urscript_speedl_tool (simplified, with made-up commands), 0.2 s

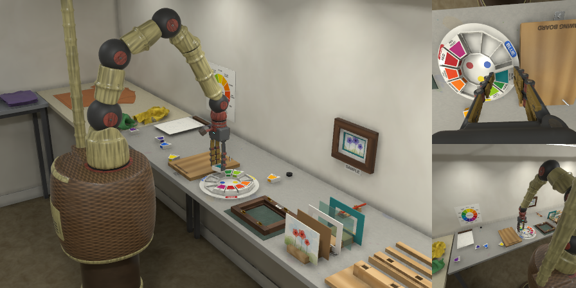R 13 953 2065, 1 100 0, -54 1 84, 47. Base. Camera 1846, 0 38 92, 100 0 0

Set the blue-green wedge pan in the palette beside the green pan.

speedl(in_tool([0.016, 0.000, 0.025, 0.00, 0.00, 0.00]), a=5)
rq_move(176)
set_base([0.000, 0.000, 0.00])
